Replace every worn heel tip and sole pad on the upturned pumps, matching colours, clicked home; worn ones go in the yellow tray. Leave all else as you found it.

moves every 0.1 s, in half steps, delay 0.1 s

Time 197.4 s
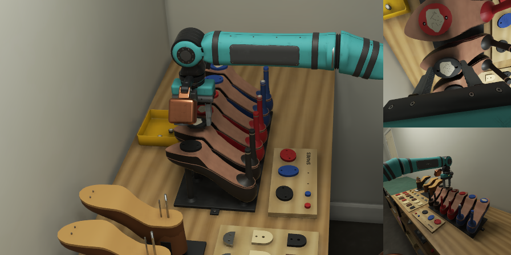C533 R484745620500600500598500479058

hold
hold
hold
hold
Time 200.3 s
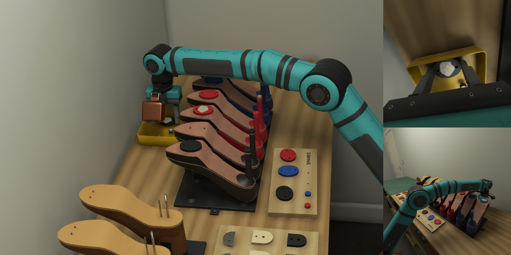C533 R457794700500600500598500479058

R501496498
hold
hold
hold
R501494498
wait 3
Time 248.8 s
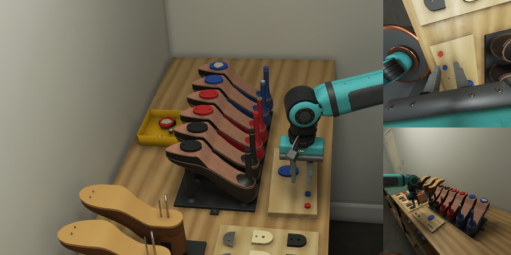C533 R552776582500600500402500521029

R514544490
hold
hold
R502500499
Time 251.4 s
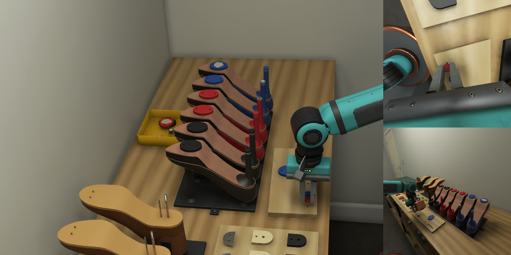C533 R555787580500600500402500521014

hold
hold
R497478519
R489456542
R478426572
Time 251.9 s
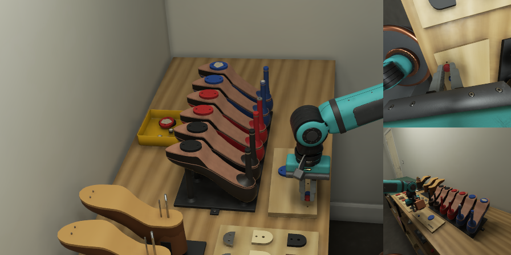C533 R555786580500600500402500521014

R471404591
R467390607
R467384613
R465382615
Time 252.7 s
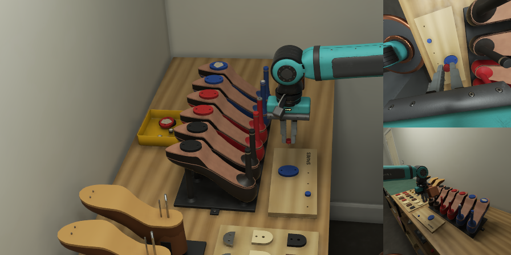C533 R545755610500600499402500521014

R461400629
R457432638
R455464645
R455496645
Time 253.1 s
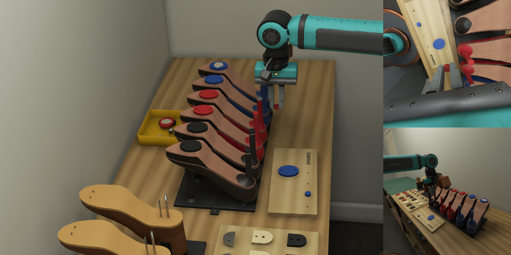C533 R539740629500600499402500521014

R459518636
R468532609
R476538579
R488532545
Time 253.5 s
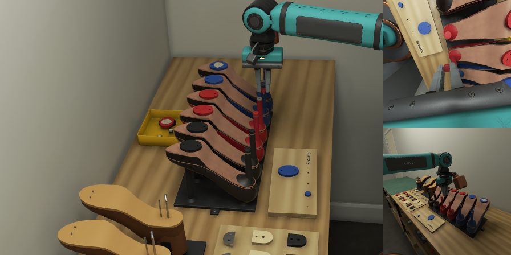C533 R533741650500600499402500521014

hold
hold
hold
hold
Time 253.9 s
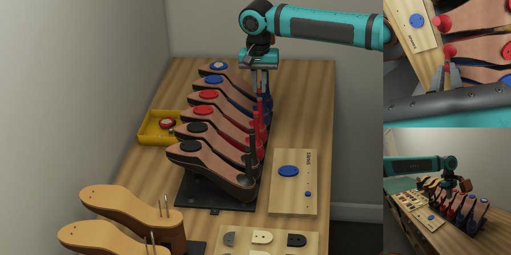C533 R531745656500600500402500521014

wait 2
R499506498
R499514498
R499518498
R501518498
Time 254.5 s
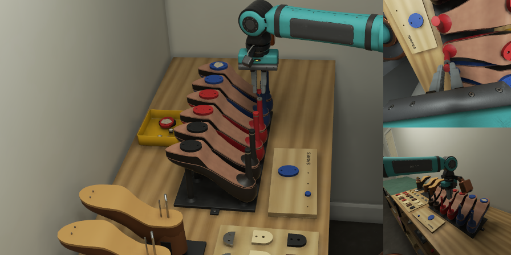C533 R531746656500600500402500521014

R501514498
R501512498
hold
hold
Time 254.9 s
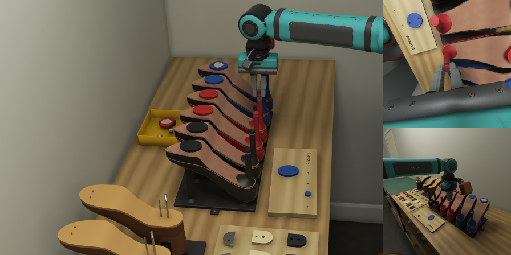C533 R531748656500600500402500521014

R502504499
hold
hold
R502510499
R502516499
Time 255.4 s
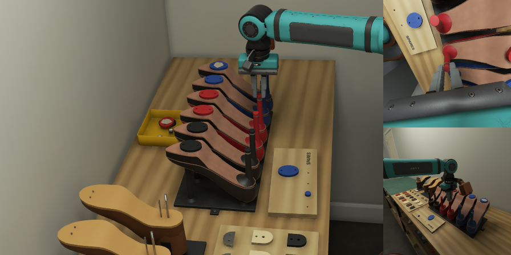C533 R531749656500600500402500521014

R502522499
R502526499
hold
hold
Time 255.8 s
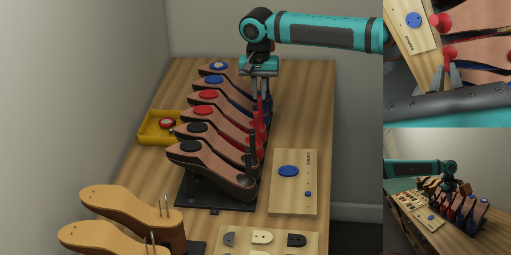C533 R531750656500600500402500521014

R502510499
R502502499
R502498499
R502494499
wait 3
R502494499502500499512
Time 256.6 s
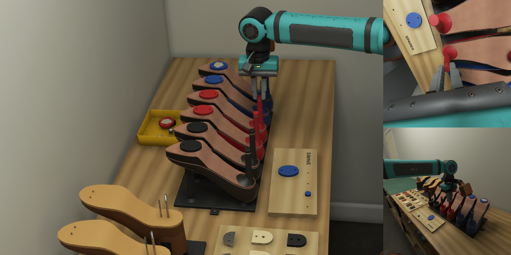C533 R531750656500600500402500521014

hold
hold
hold
R501492498
R501480498
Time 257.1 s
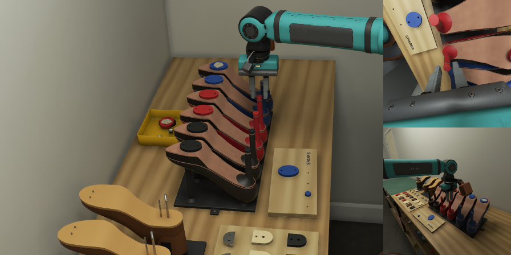C533 R531750656500600500402500521026

R504470515
R510462545
R518460580
R524460608
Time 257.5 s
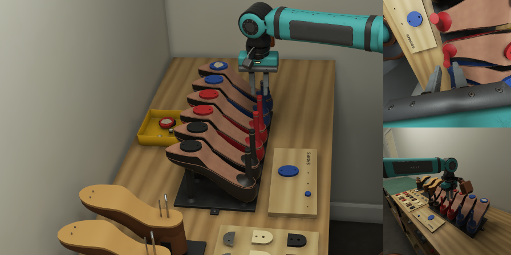C533 R531747658500600500402500521026

R526472609500500500503
R523492591
R517508562
R509510533
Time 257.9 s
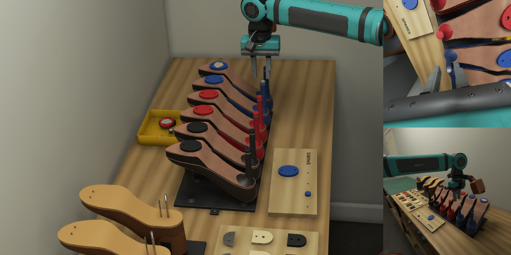C533 R535742674500600500402500521029

hold
hold
R502498499
hold
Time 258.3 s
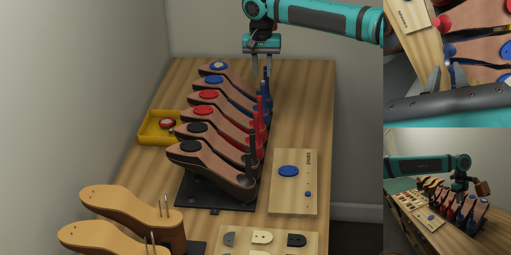C533 R536744678500600500402500521029

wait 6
R501498496
hold
hold
R501512498
R501526498
R501536498
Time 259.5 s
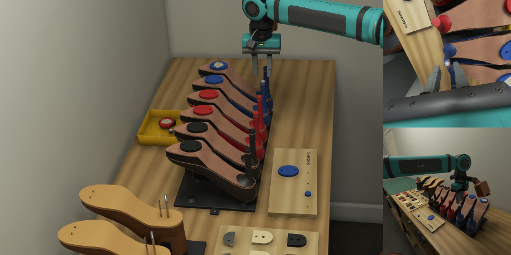C533 R536744678500600500402500521029

R501534498
R501522498
R501512498
hold
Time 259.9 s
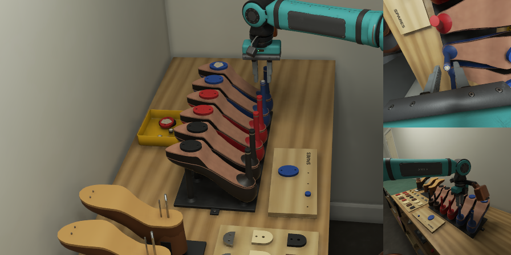C533 R536750678500600500402500521029

R501500498
hold
R501498498500500500471
hold
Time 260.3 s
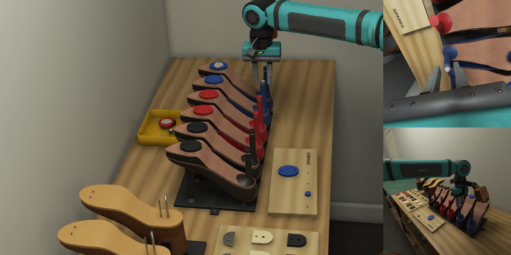C533 R536750678500600500402500521025

hold
hold
R502492499
R502484499
R502474499
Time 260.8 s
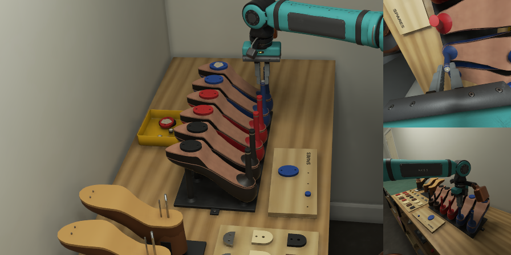C533 R536750678501600500402501521014

R502464499501500502500
R501456498
R501456498
R501468498
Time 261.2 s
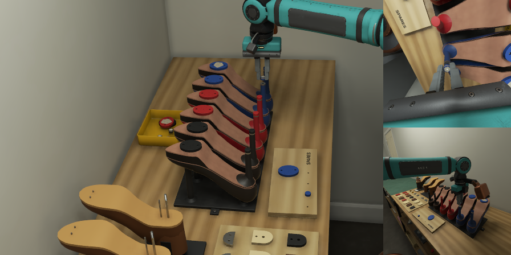C533 R536745678500600500402500521014

hold
hold
hold
hold
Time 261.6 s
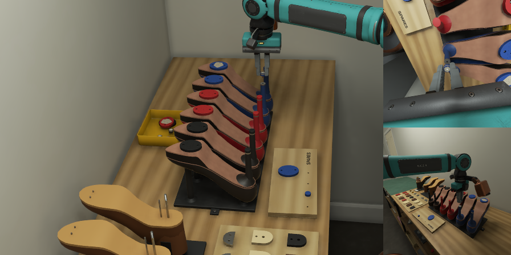C533 R536743678500600500402500521014

R471488502
R439476504
R393466509
R360464512
R340466513
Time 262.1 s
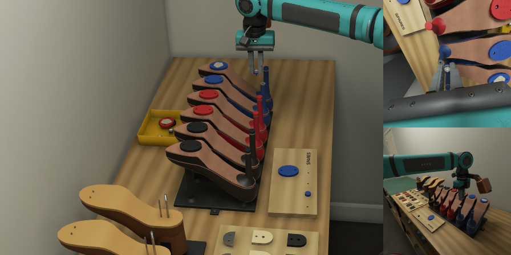C533 R529740679500600500402500521014

R330474514
R323484514
R321496514
R323512514
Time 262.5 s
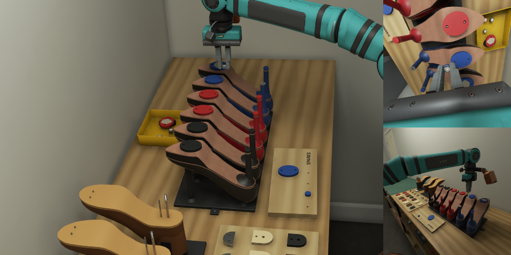C533 R500736682500600500402500521014

R327530512
R337560512
R352588512
R374616510
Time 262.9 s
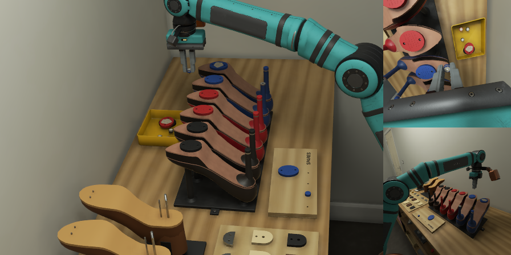C533 R474741684500600500402500521014

R393636509
R410650506
R421656505
R433656504
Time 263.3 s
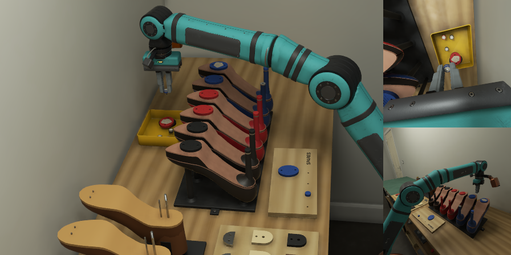C533 R458759686500600500402500521014

R445646503
R459626501
R473598501
R485562500
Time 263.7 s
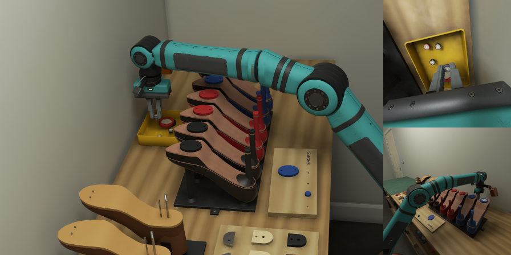C533 R449782687500600500402500521014

hold
hold
hold
hold
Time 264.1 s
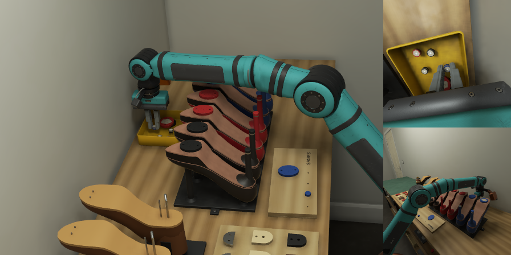C533 R447790687500600500402500521014

R499498498500500500510
R501498498500500500509
hold
hold
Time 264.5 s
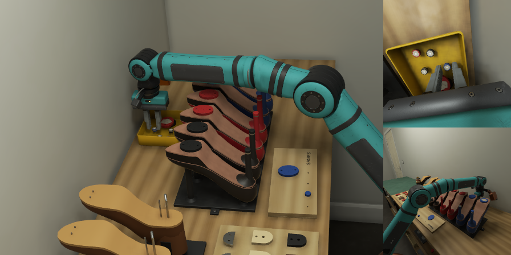C533 R447791687500600500402500521023

R501492498
R509466493
R515436487
R529394476
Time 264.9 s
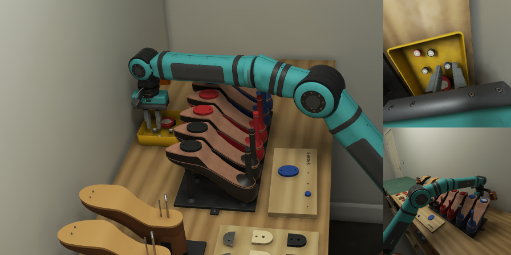C533 R447789687500600500402500521023

R540364466500500500506
R548348458
R556340454
R564342447
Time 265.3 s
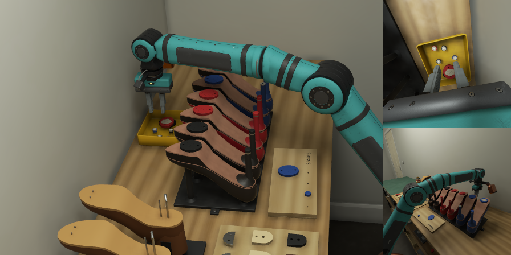C533 R453769682500600500402500521029

R571348441
R586366427
R601388414
R616420402
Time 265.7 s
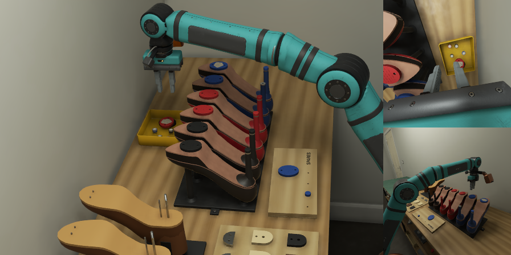C533 R463747673500600500402500521029

R628448392
R633472389
R636486386
R636492384
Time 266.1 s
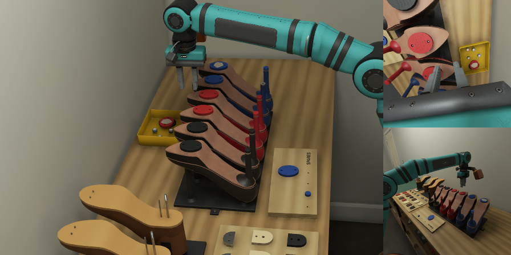C533 R485739654500600500402500521029

R636496384
R636498386
R638498385
R638500385
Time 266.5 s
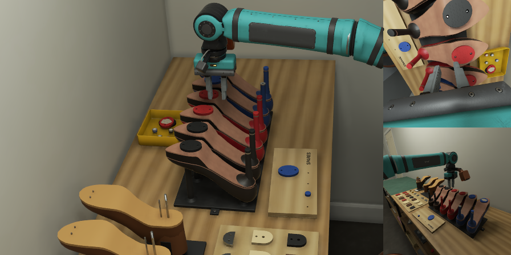C533 R502739639500600500402500521029

R638500385
R636506386
R635516388
R630538392
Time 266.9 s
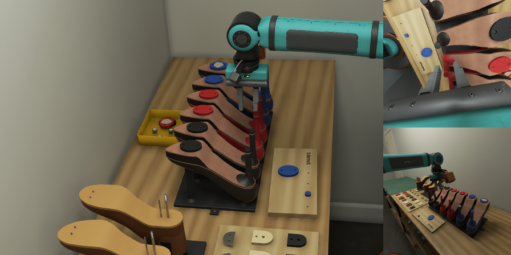C533 R523739621500600500402500521029

R621562398
R608594410
R595618422
R583636433
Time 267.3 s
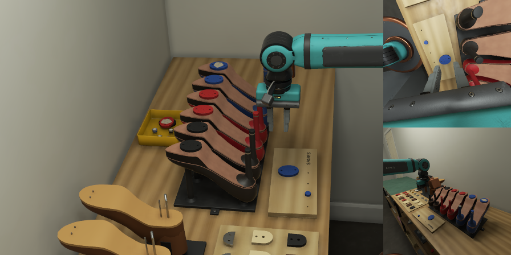C533 R541749605500600500402500521029

R573644440
R564644447
R558636453
R546616462
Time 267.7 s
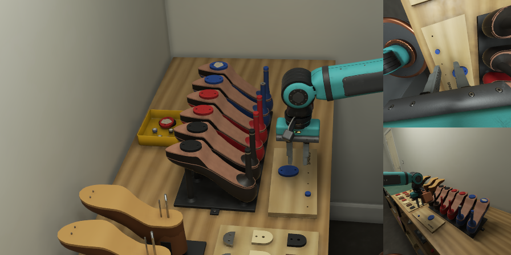C533 R553774595500600500402500521029

R536590473
R522556483
hold
hold
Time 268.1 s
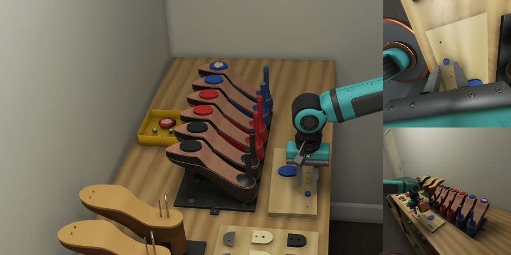C533 R557785592500600500402500521029

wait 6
R501498502
hold
hold
hold
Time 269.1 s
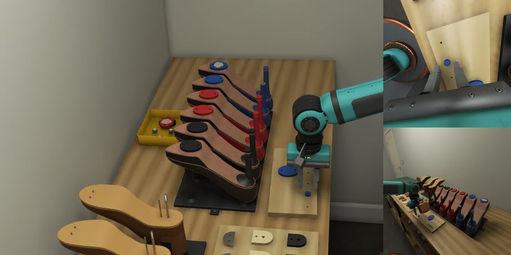C533 R557786592500600500402500521029

R502514499
R502528499
R502536499
R502534499
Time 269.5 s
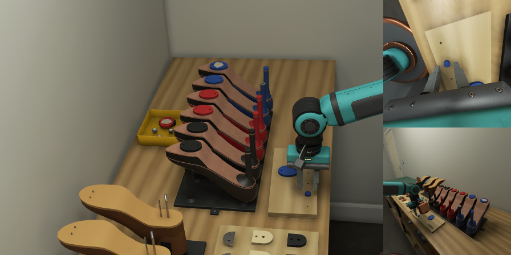C533 R557789592500600500402500521029

R502524499
R502514499
hold
hold
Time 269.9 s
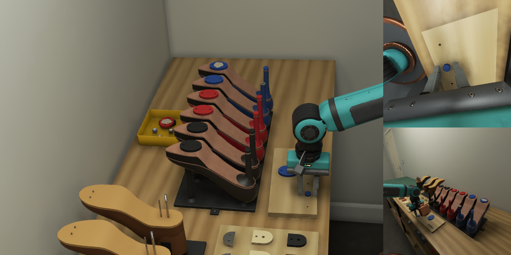C533 R557793592500600500402500521029

R502498499500500500471
hold
hold
hold
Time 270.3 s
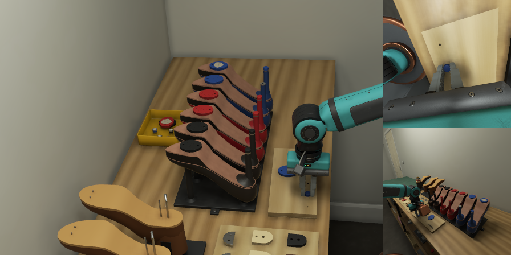C533 R557793592500600500402500521014

hold
R502490499
R502478499
R502464499
R502458499
R502466499
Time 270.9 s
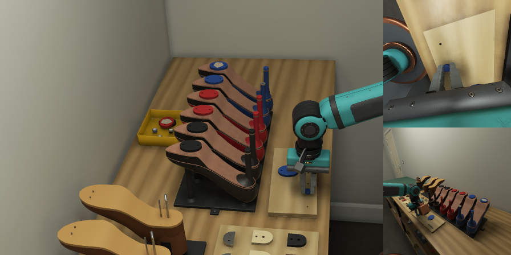C533 R557790592500600500402500521014

hold
hold
hold
hold
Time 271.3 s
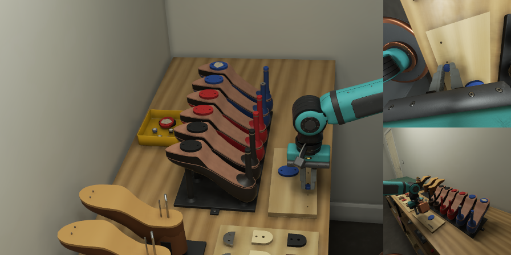C533 R557786592500600500402500521014

R496476522
R488454547
R481424580
R475402604
R471388620
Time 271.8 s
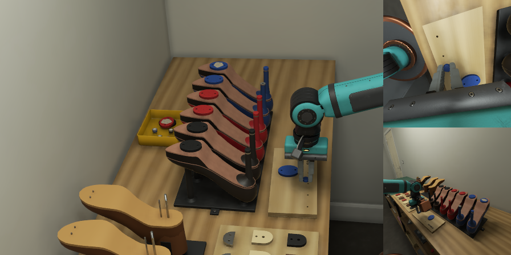C533 R556781597500600499402500521014

R469380629
R470378631
R468378633
R470378633
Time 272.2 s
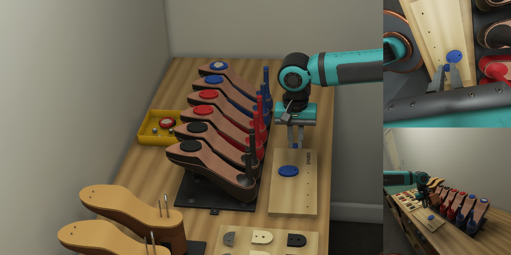C533 R550762619500600499402500521014

R468380633
R467388638
R465404644
R462434656
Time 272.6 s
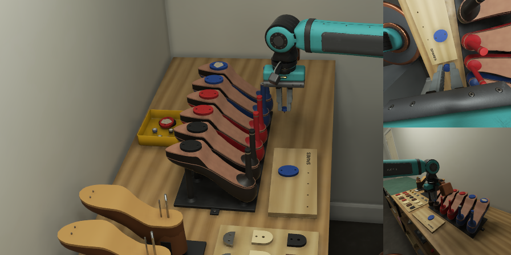C533 R546746636500600499402500521014

R460466663
R460496663
R463518651
R471534622
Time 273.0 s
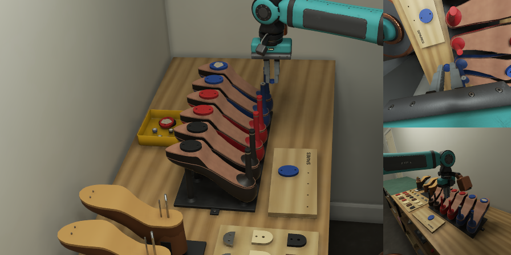C533 R540738660500600499402500521014

R481540588
R489532551
hold
hold
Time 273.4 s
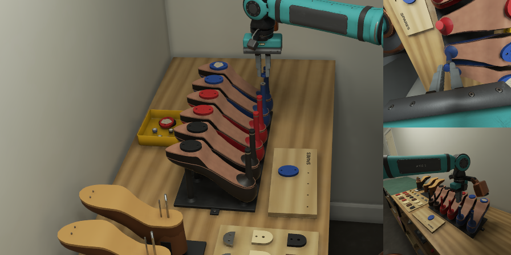C533 R536744677500600499402500521014

hold
R500500500
hold
hold
hold
